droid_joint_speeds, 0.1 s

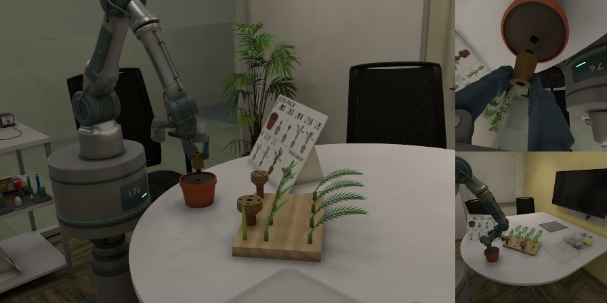R joints 12 26 127 35 59 -154, 377 51 160, -28 55 -79, -90 -44 0, 34. Torso joints 145. Base. Camera 1189 -1202 652, -45 84 -31, 89 46 -5

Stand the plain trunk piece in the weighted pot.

[0.08, 0.04, -0.03, -0.02, 0.00, -0.02, 1.00, 0.000, 0.000, 0.000, 0.00]
